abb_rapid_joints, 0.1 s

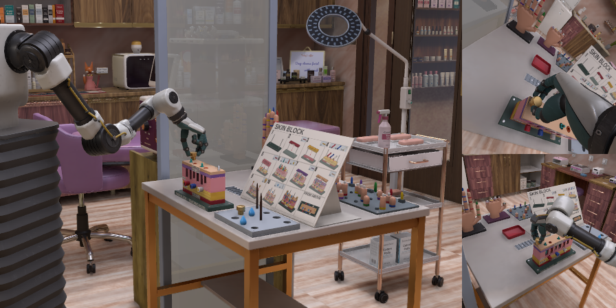R joints 26 13 85 -9 -81 37, 553 -385 158, 0 1 -100, 76 -65 0, 18, tips 16 30 124, 25 63 125, 6 64 125, -9 41 58, -21 41 52. Torso joints 438. Base. Camera -1438 -1453 588, 89 41 -19, 42 -91 0
MoveAbsJ [25.9,13.4,84.6,-9.4,-80.8,36.8], vmax, fine, tool0;
g_MoveTo 18.4;
Set_thumb [15.7,29.8,124.0];
Set_index [24.7,62.8,125.4];
Set_middle [6.0,63.5,124.7];
Set_ring [-9.5,40.8,57.7];
Set_little [-21.3,40.5,52.2];
Set_torso [438.0];
Set_base [0.0,0.0,0.0];

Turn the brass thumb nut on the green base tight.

MoveAbsJ [32.9,7.7,72.3,-26.8,-89.4,63.0], vmax, fine, tool0;
g_MoveTo 3.4;
Set_thumb [17.9,48.2,117.9];
Set_index [22.5,52.4,122.2];
Set_middle [5.5,55.0,120.9];
Set_ring [-10.5,41.7,56.8];
Set_little [-21.0,40.6,52.1];
Set_base [-0.1,0.0,0.0];
